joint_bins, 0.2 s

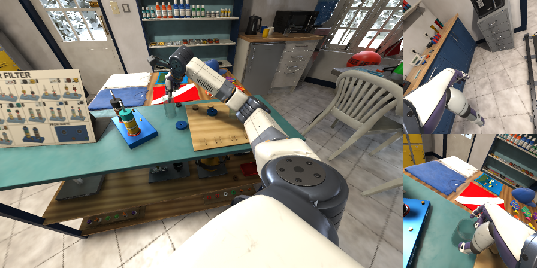R joints 67 50 -42 88 52 -84 54, 670 -351 119, 12 25 -96, 90 -43 0, 47, tips 15 4 124, 14 89 125, 6 43 74, -10 40 66, -21 40 59. L joints 83 135 -59 105 67 -98 61, 100 731 205, 0 0 -100, 12 -99 0, 96, tips 15 12 123, 21 -106 124, 4 -106 125, -13 -107 122, -28 -104 102. Torso joints 531. Base. Head -43 44. Camera 110 -56 447, 53 -49 -69, -68 -73 0

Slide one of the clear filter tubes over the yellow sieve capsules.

126 128 128 129 127 129 129 124 128 128 128 128 128 128 128 128 128 128 128 128 128 128 128 128 128 128 128 128 128 128 255 128 128 128 128 128 128 128 128 128 128 128 128 128 128 128 128 128 128 128 128 128
